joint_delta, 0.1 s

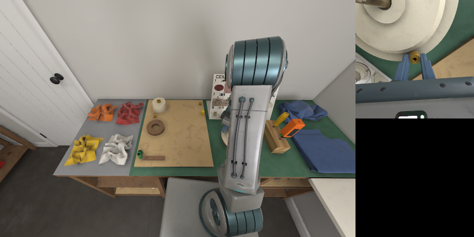R joints -14 28 -28 122 23 35 90, 473 -70 88, 0 0 -100, -86 51 0, 21. Torso joints 529. Base. Camera 0 158 716, 64 7 -77, 10 -99 0

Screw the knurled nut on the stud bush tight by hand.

R475507468500528505601499 B500500500
